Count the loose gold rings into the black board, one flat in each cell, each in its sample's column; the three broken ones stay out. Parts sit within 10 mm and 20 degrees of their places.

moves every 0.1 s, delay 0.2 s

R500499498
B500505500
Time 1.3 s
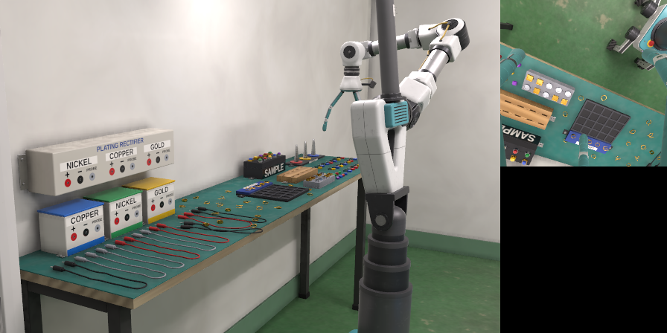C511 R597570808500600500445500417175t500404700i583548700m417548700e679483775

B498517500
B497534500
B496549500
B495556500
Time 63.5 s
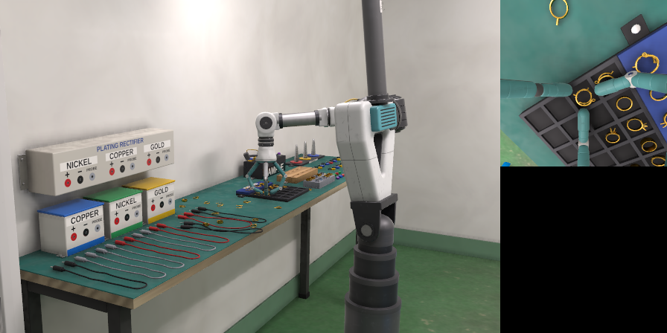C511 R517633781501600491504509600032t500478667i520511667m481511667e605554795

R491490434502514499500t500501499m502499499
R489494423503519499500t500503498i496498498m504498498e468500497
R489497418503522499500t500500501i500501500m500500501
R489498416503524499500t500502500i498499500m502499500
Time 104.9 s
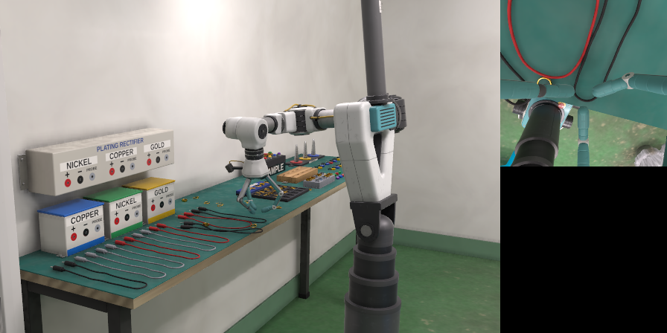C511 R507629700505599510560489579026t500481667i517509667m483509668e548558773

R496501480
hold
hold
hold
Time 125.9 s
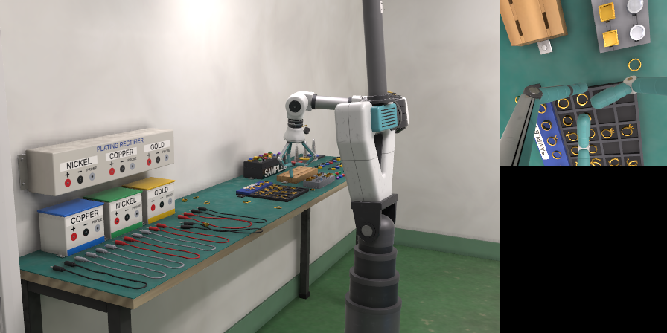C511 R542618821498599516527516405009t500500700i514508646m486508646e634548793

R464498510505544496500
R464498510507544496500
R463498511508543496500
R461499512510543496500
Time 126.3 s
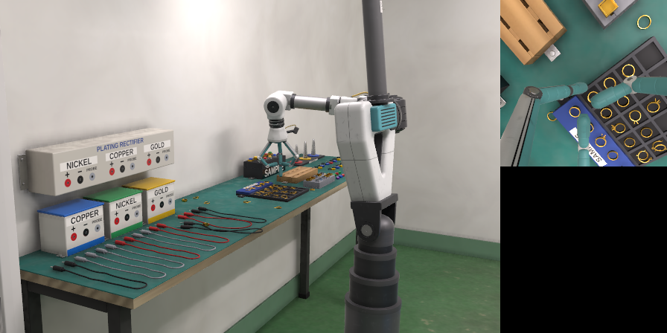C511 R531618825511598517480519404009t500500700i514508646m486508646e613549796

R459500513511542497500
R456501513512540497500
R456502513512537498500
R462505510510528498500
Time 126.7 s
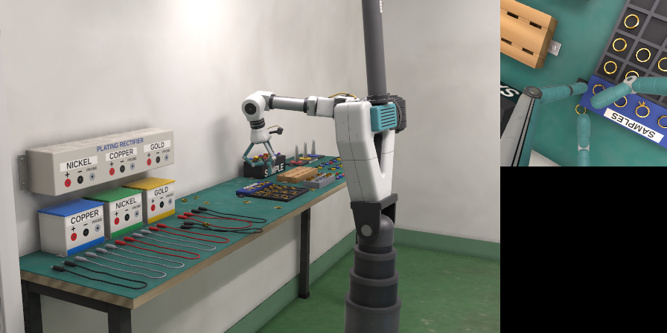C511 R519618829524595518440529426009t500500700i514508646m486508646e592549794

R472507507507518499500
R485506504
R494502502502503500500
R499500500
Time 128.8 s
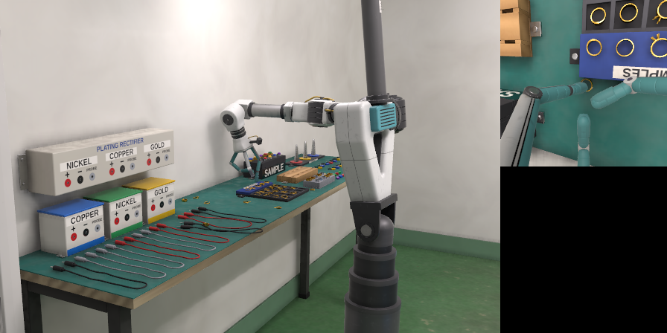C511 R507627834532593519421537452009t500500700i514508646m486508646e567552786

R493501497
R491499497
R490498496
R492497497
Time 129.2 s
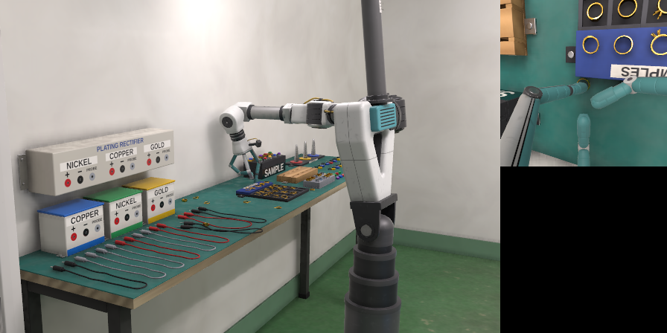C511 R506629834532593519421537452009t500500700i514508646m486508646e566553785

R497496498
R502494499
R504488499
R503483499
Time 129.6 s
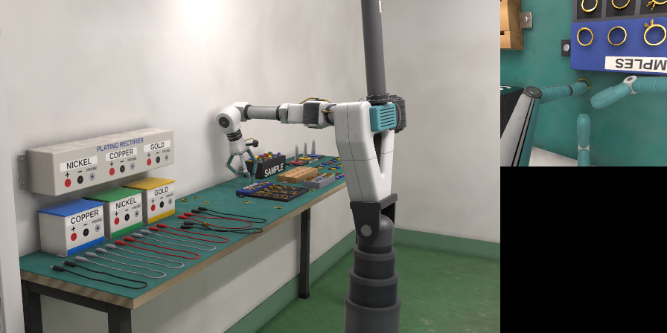C511 R503629833532593519421537452009t500500700i514508646m486508646e563553784

R501478498
R500478498
R501483498
hold
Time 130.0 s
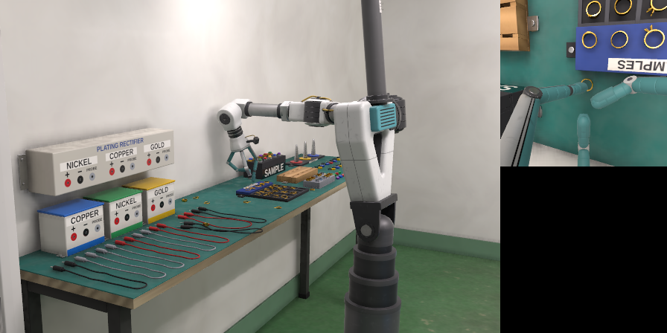C511 R504625833532593519421537452009t500500700i514508646m486508646e564551784

hold
hold
R495494492500498500500
R488490485498494501500
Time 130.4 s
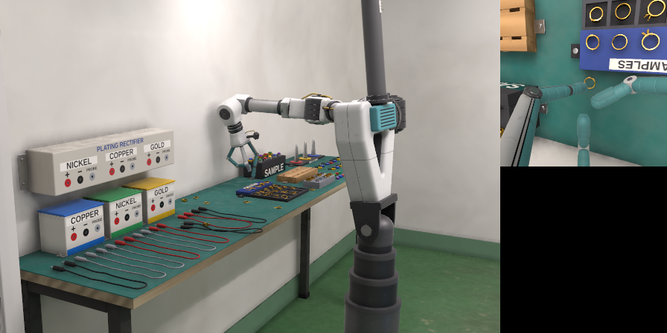C511 R504621833532593519421537452009t500500700i514508646m486508646e564549785

R477488472495484502500
R468489462492475502500
R463492457491466503500
R462495456491462503500
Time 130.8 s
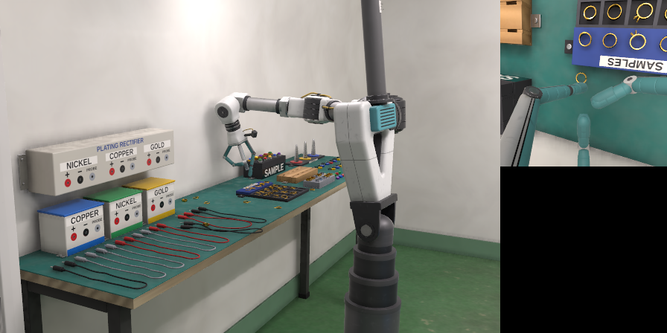C511 R499619828529594519425535443009t500500700i514508646m486508646e563548784

R464497458491459504500
R467498460492459503500
R469498462493458503500
R469499463495458504500
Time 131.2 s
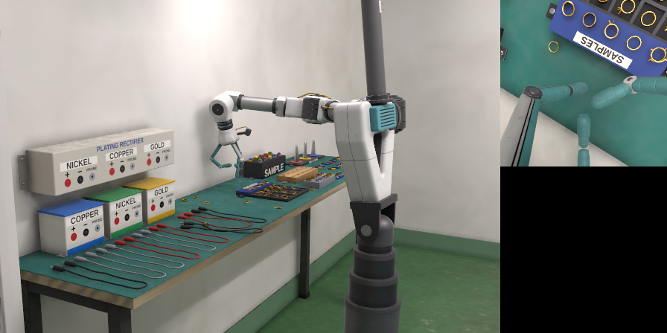C511 R487618815518596520454526415009t500500700i514508646m486508646e562549784

R469499463496458504500
R470499463497458504500
R469499463499458504500
R468499462500458504500
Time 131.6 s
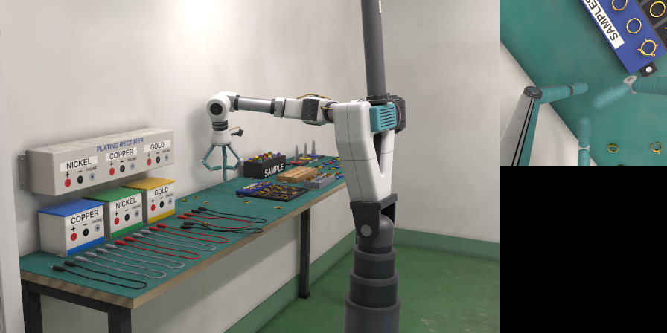C511 R476618804505598520497520402009t500500700i514508646m486508646e562550783

R466499460502458504500
R464499458503459504500
R464501457504463504500
R466503460504468503500
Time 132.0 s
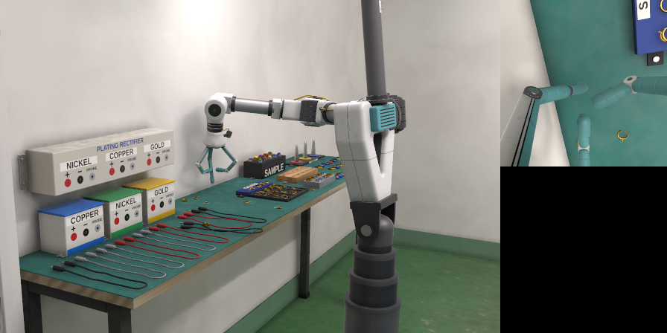C511 R464618792492598519541521411009t500500700i514508646m486508646e560551782

R473506467503477502500
R480507476502486501500
R489506486501493501500
hold
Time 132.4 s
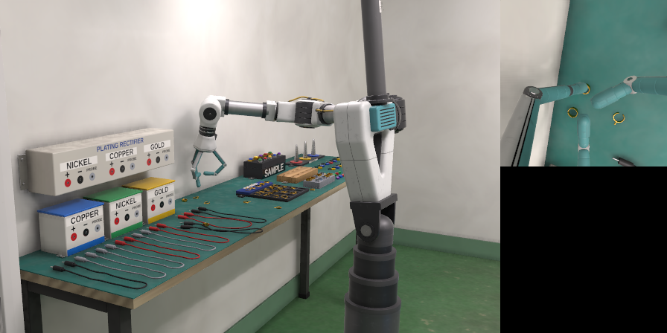C511 R454619781483597519566525429009t500500700i514508646m486508646e555552779

hold
hold
hold
R500506499
R500513499
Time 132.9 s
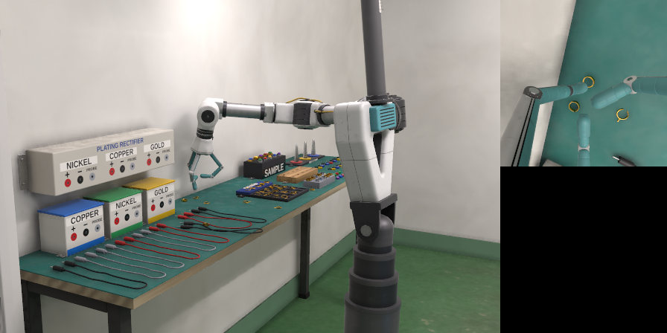C511 R451621778481597518570526433009t500500700i514508646m486508646e553553778

R500518499
R500518499
R500513499
R501510498
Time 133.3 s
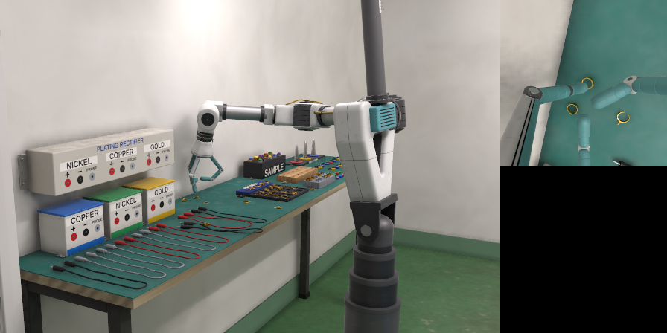C511 R451624778481597518570526433009t500500700i514508646m486508646e553554777

R503506497
R505503495
R509500493
R513499491
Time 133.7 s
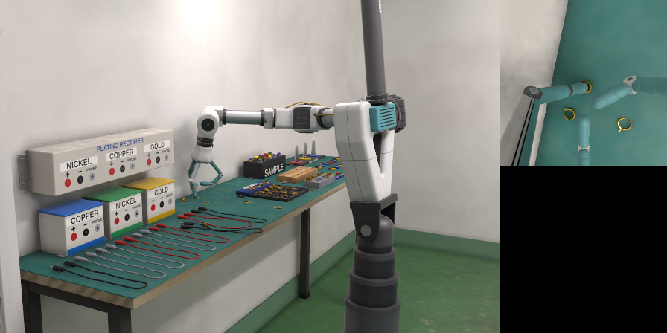C511 R451628778481597518570526433009t500500700i514508646m486508646e553556777

R516499489
R516499489
R513499490
R510498492
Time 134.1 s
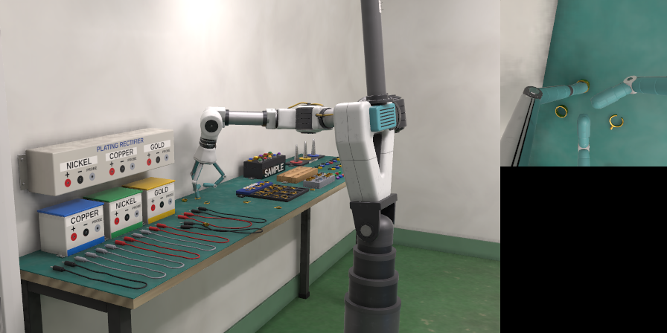C511 R454629776481596518570526433009t500500700i514508646m486508646e556557779

R504496496
R500494498
R498488500
R498483499
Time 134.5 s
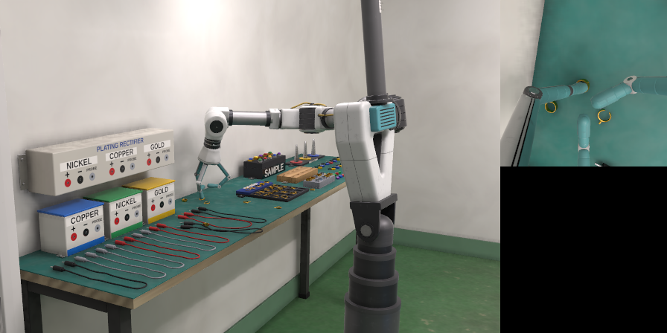C511 R458629773481596518570526433009t500500700i514508646m486508646e559557781

R499478499
R500478499
R501484499
hold
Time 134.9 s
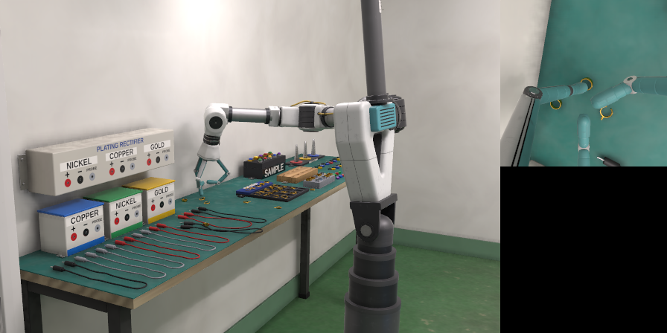C511 R457625773481596518570526433009t500500700i514508646m486508646e558555781

hold
hold
hold
R491498494501500501500
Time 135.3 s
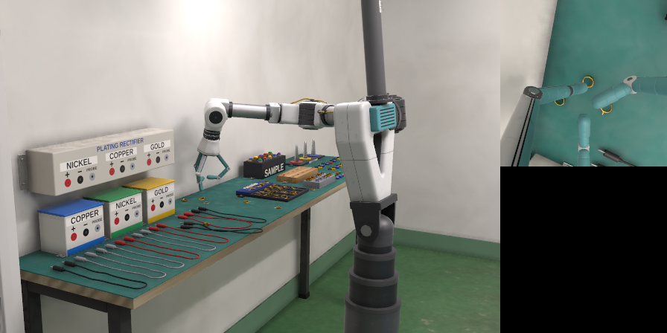C511 R457621773481597518570526433009t500500700i514508646m486508646e558553781

R482499490503500503500
R470499484505500505500
R464500482507500507500
R466499482506500507500
R472499486505500505500
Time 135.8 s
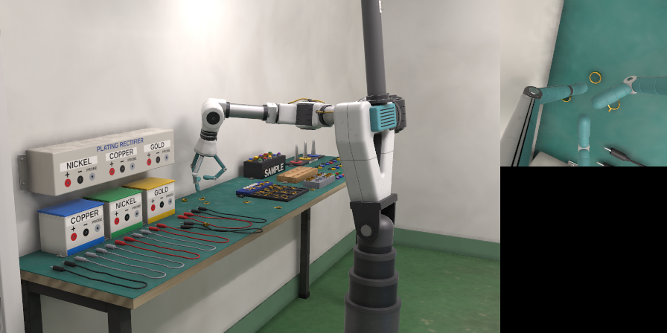C511 R453621772479596520569529434009t500500700i514508646m486508646e555553779

R483498491
hold
hold
R500499499
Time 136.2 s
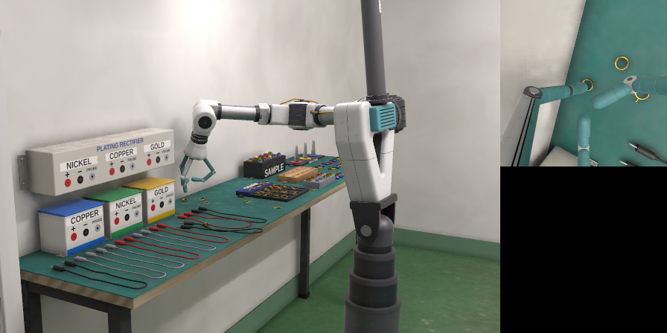C511 R443621768474593525567536436009t500500700i514508646m486508646e548553773

hold
hold
R500506499
R501513499
R501518498
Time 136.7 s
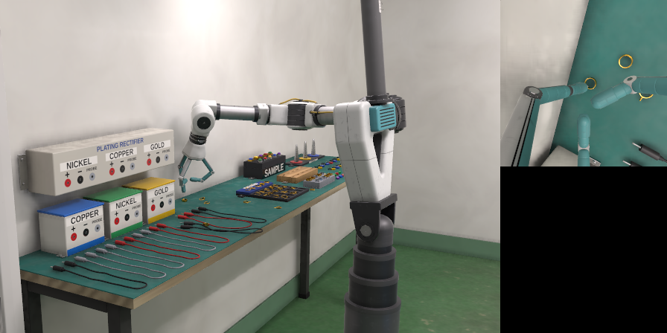C511 R442621767473593526567537436009t500500700i514508646m486508646e547553773

R500518498
R500514499
R501510499
R502506498
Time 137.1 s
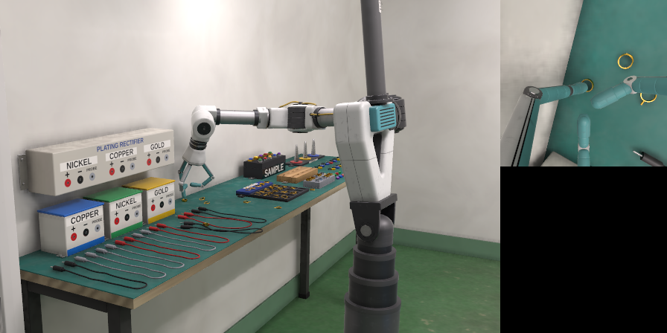C511 R442626767473593526567537436009t500500700i514508646m486508646e547556773

R504503496e502500502
R508501494
R511499492
R513499491
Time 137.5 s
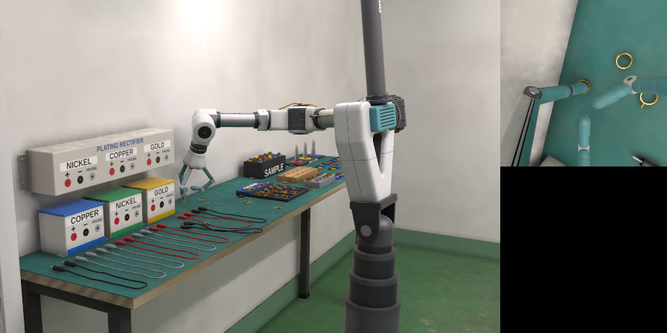C511 R442629767473593526567537436009t500500700i514508646m486508646e548557773

R513498490
R511499491
R508499493
R504497496
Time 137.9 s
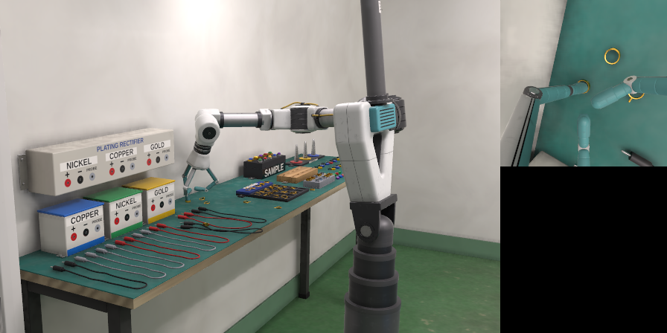C511 R446629765473593526567538436009t500500700i514508646m486508646e550556775

R500494499
R498488500
R498483500
R499479499
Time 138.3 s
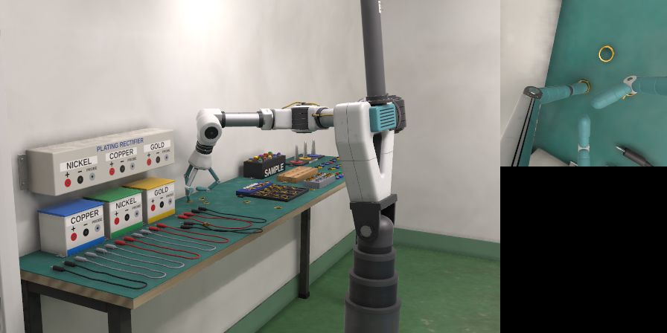C511 R448629763473593526567537436009t500500700i514508646m486508646e551556776

R500478499
R500483499
R501490499
hold
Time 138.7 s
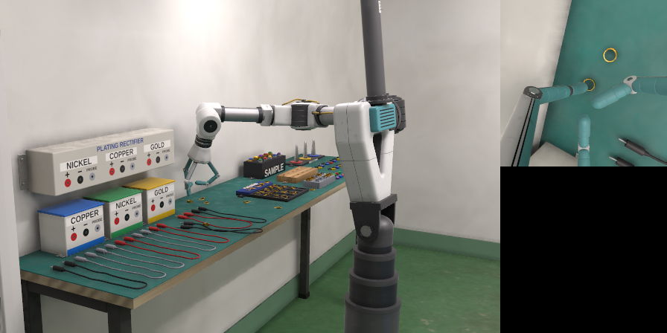C511 R447622764473593526567537436009t500500700i514508646m486508646e550554776

hold
hold
R502494492
R504491483500501500500
R509489465499502500500
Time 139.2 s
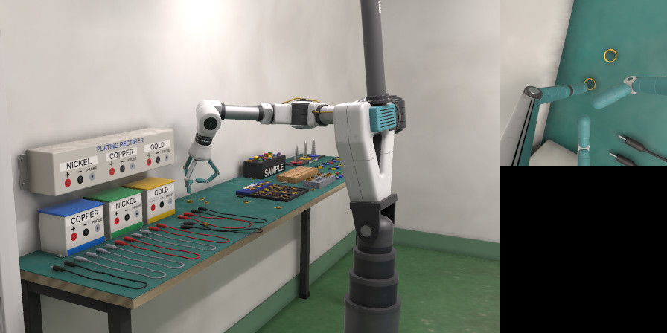C511 R447621764473593526567537436009t500500700i514508646m486508646e550553776

R513490449498503499500
R517493435498504498500
R519495427497505497500
R521497423497506497500
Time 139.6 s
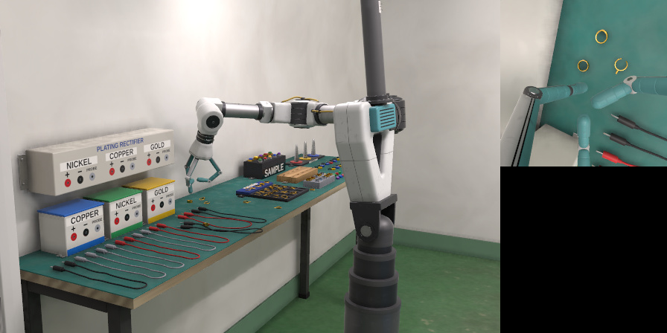C511 R450618753474593525566536434009t500500700i514508646m486508646e549552775

R521498421496506497500
R521499420496506497500
R521499421496506497500
R520500424497506497500
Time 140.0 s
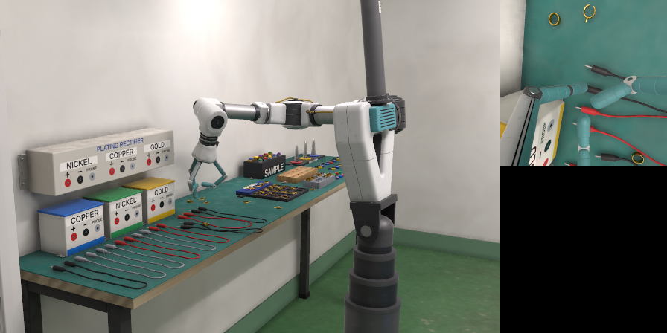C511 R457618729478595524562532429009t500500700i514508646m486508646e542552769

R520501428498506497500
R518502437498505497500
R515504446
R511506461
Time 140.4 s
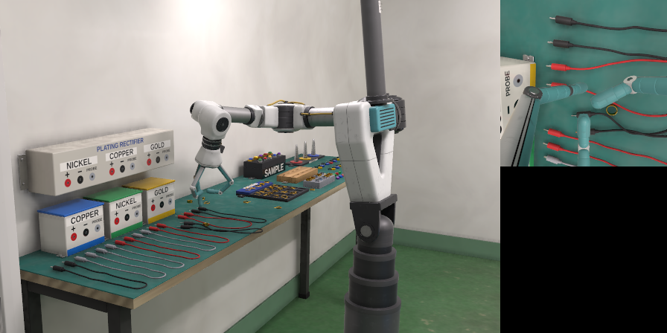C511 R463618705482596522558528424009t500500700i514508646m486508646e533554759

R507508473499501499500
R504506484
R502503492
hold
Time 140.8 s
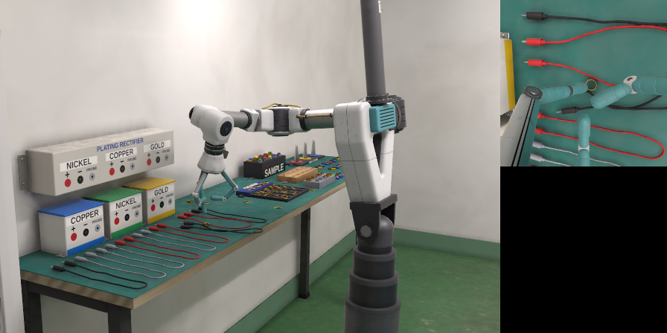C511 R467620693484596521557526422009t500500700i514508646m486508646e528556751

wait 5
R500500499
hold
hold
R500507499
R500514499
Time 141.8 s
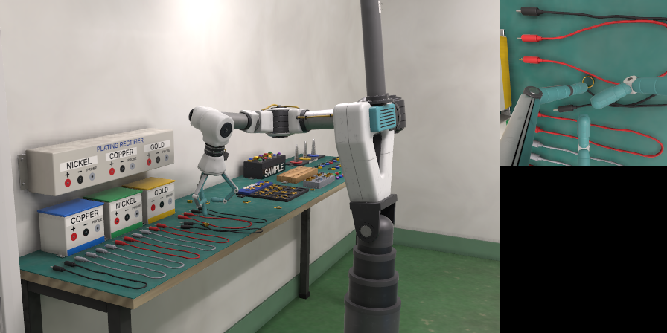C511 R467621692485597521557526422009t500500700i514508646m486508646e528557750

R500519499
R501518499
R501514499
R501510499
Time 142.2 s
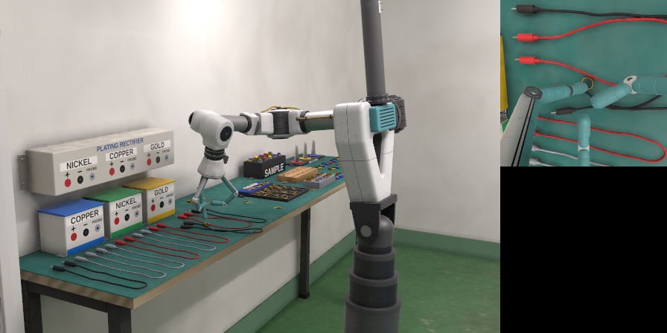C511 R467624692485597521557526422009t500500700i514508646m486508646e528558750

R501506497
R503503495
R506501491
R509500488
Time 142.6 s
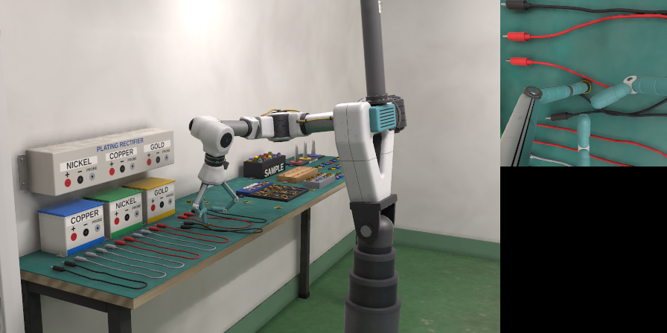C511 R467629692485597521557526422009t500500700i514508646m486508646e528560750

R511499486
R511499485
R510499487
R507499490
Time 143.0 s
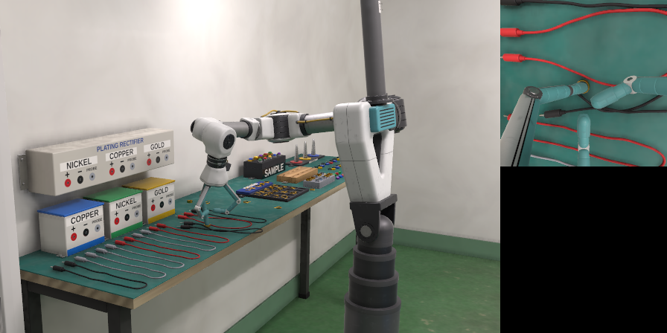C511 R469629689485597521557526422009t500500700i514508646m486508646e528561749

R503497495
R500495499
R499489501
R499484501
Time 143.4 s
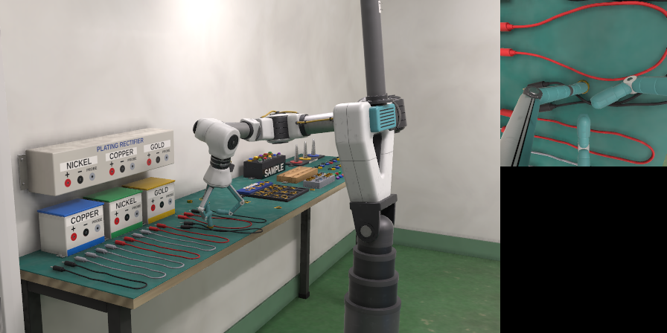C511 R472629686485597521557526422009t500500700i514508646m486508646e527562748

R500479500e498479502
R500479499e497472502
R500484499e498475502
hold
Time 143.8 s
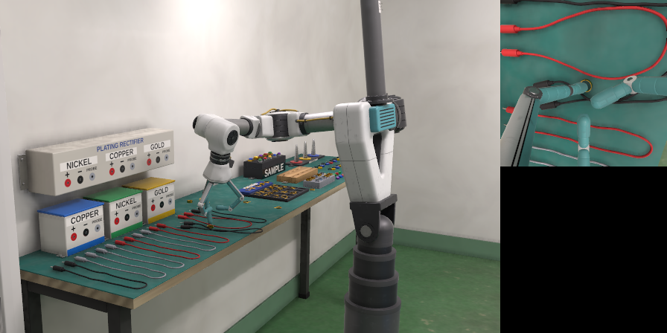C511 R472625686485597521557526422009t500500700i514508646m486508646e527559748

R500496499
hold
hold
hold
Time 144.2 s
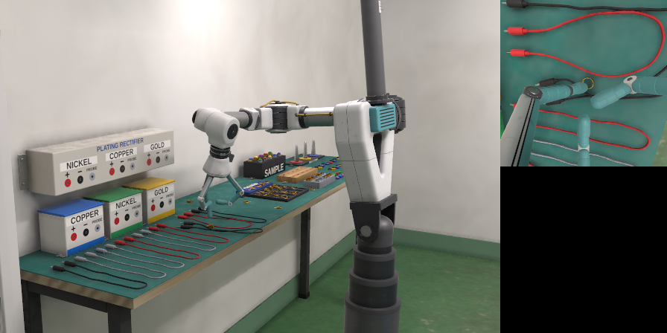C511 R471621686485597521557526422009t500500700i514508646m486508646e526553749

R500494499500498499500
R500489499499495497500
R500487499497489494500
R500490499494482491500
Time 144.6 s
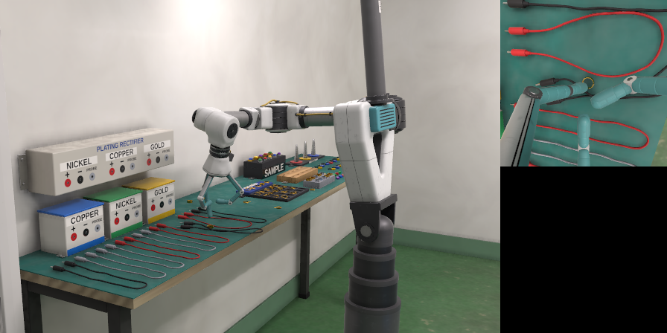C511 R471620686485597520558525422009t500500700i514508646m486508646e526552749

R500493499492478489500
R500494500491475489500
R500493500490475490500
R500493499490476491500
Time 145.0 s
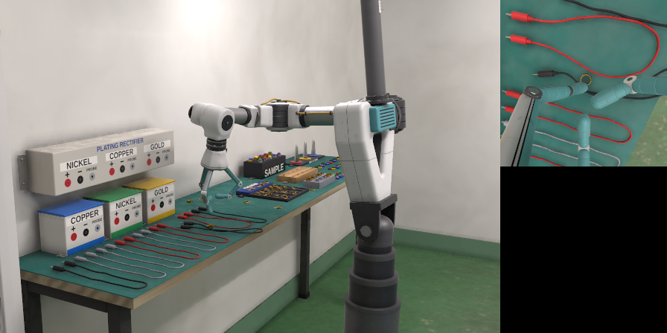C511 R472618686491599512573515434009t500500700i514508646m486508646e527552750

R500495499492483494500
hold
hold
hold
